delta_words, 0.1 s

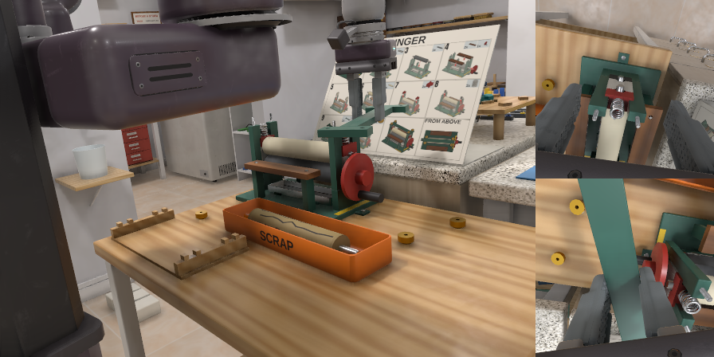R 168 114 807, 0 100 0, -87 0 49, 30. L -58 81 1123, 0 100 0, 75 0 66, 80. Base. Camera 324, -3 26 97, 99 10 0

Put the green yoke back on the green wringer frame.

R left 33 up 27 away 53 ccw 19 close 30 L right 0 B500500500
